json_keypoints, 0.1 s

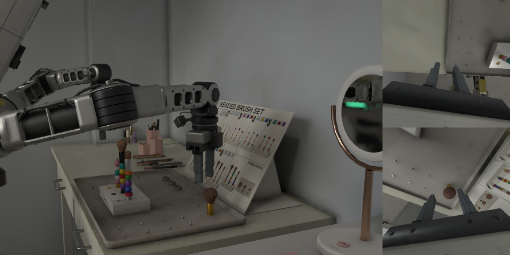R 568 -157 861, 0 0 -100, 71 70 0, 50. L 353 266 907, 0 0 -100, -7 -100 0, 30. Base. Camera 227 -1116 1147, 30 94 -16, 95 -30 0
{"right": {"points": [568.3, -157.9, 981.3, 542.8, -182.0, 861.2, 593.2, -132.7, 861.4]}, "left": {"points": [352.7, 266.2, 1027.0, 351.5, 241.2, 907.1, 355.0, 290.9, 907.0]}, "base": [0.0, 0.0, 0.000]}

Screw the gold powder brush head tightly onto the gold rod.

{"right": {"points": [578.4, -162.4, 968.9, 565.8, -195.7, 848.9, 591.2, -129.9, 848.8]}, "left": {"points": [352.7, 266.3, 1027.1, 351.6, 241.3, 907.1, 355.0, 291.0, 907.1]}, "base": [-0.2, 0.0, 0.000]}
